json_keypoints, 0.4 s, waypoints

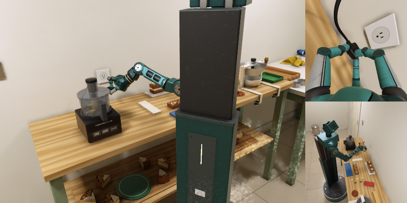R 91 646 118, 20 89 -42, 90 1 44, 24, tips 0 -28 152, 4 2 143, -25 14 152. Base. Camera -975 -238 619, 79 45 -41, 47 -88 -5
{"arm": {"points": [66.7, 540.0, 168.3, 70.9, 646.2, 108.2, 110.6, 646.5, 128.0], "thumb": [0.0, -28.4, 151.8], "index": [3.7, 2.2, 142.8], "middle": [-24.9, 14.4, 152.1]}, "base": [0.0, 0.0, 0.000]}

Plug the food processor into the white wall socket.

{"arm": {"points": [76.0, 534.2, 151.8, 77.9, 651.0, 120.7, 96.8, 653.1, 143.8], "thumb": [0.0, 4.4, 134.9], "index": [-10.2, -5.8, 130.8], "middle": [13.1, -9.6, 125.2]}}
